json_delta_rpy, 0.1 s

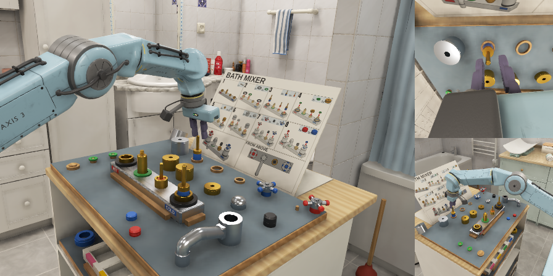R 775 149 906, 20 4 -98, 18 -98 0, 24. Base. Camera 188 -541 1179, 64 70 -30, 75 -66 4

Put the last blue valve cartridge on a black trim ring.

{"arm": {"position": {"x": 0.5, "y": -0.7, "z": -6.7}}}
